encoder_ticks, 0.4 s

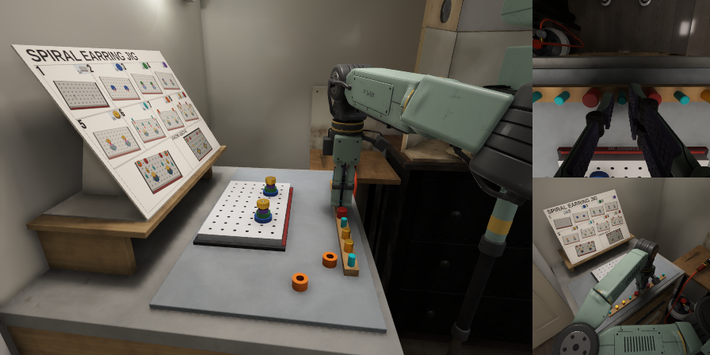R joints -68 102 72 139 69 93 106, 524 -24 54, 0 0 -100, 0 100 0, 19. Torso joints 618. Base. Camera 601 588 345, 14 -91 -38, -99 -14 -1
1280,3205,2868,3627,2831,3102,3259,19,618,0,0,2048

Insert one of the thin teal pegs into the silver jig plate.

1279,3198,2888,3636,2852,3092,3256,19,618,0,0,2048
